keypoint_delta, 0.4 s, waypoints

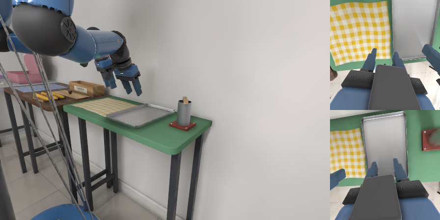R -130 155 758, 24 88 41, 86 0 -50, 47. L -258 147 841, 23 96 17, 64 -2 -77, 47. Camera 289, 2 30 96, 100 -5 0

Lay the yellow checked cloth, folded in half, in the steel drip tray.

R446498628496504494495505493 L405511538490504517469501494
